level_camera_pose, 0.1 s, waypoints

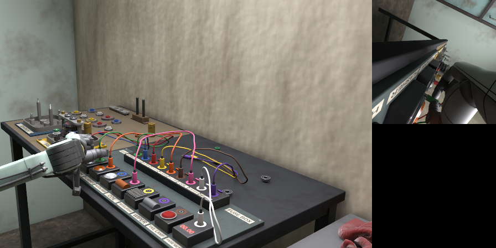R -252 409 1139, 59 21 78, -80 5 59, 0, tips 22 42 129, 25 67 132, 8 54 76, -14 52 67. Base. Camera 476, 1 27 96, 100 -2 0
R437602535559521578420505559000t500500500i500500500m500500500r500500500 B500500500

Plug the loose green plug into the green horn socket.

R437603535559521578420505559000t504517491i504484490m500500499 B501500500
